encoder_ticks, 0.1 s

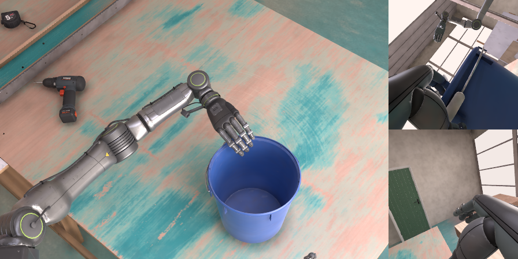R joints 87 20 90 45 -94 64, 727 -4 640, 18 79 -59, 97 -3 26, 114, tips 18 -13 147, 25 124 148, 5 125 149, -15 125 145, -33 123 122. L joints 43 59 40 128 -93 -105, 712 574 234, 56 -53 -63, -2 76 -65, 55, tips 18 -19 148, 25 -91 149, 5 -92 149, -15 -92 145, -33 -94 130. Torso joints 667. Camera 581 -511 1847, 0 59 -81, 100 -7 -5
3033,2277,3069,2564,978,2780,114,18,-13,147,25,124,148,5,125,149,-15,125,145,-33,123,122,2536,2723,2508,3507,994,854,55,18,-19,148,25,-91,149,5,-92,149,-15,-92,145,-33,-94,130,667

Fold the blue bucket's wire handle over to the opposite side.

3034,2276,3070,2564,977,2781,114,18,-13,147,25,124,148,5,125,149,-15,125,145,-33,123,122,2480,2759,2584,3563,1054,887,69,18,-10,148,25,-100,149,5,-100,149,-15,-101,145,-33,-103,130,667
